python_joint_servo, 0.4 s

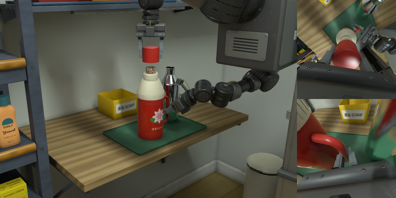R joints 20 20 -76 100 38 -50 27, 501 -49 82, 78 25 -58, 30 -95 0, 13. L joints 115 4 -116 99 -62 21 132, 499 43 351, 0 0 -100, -80 -60 0, 67. Torso joints 909. Base. Camera -328 975 588, 63 -70 -32, -74 -67 0
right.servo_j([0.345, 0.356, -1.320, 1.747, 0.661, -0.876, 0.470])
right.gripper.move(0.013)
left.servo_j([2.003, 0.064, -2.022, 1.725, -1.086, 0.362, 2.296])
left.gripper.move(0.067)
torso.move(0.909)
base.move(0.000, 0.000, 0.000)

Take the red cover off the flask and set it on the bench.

right.servo_j([0.345, 0.356, -1.321, 1.747, 0.664, -0.875, 0.468])
right.gripper.move(0.000)
left.servo_j([2.024, 0.164, -2.058, 1.814, -1.066, 0.337, 2.271])
left.gripper.move(0.054)
